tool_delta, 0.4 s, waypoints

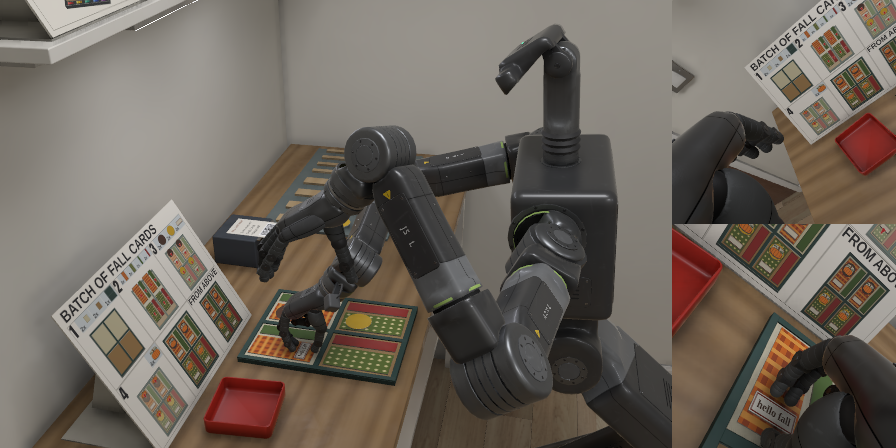R -88 896 1191, -1 100 0, -96 -1 28, 27, tips 15 26 124, 24 68 125, 6 68 125, -10 41 66, -21 40 59. L -51 558 914, 0 100 0, 96 0 -26, 96, tips 15 12 123, 21 -106 124, 4 -106 125, -13 -107 122, -28 -104 102. Base. Camera 1725, -1 47 88, 100 3 0

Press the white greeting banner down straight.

R499494491503500500499t500500500i500500500m500500500r500499500l500499500 L500500500500500500500 B500500500
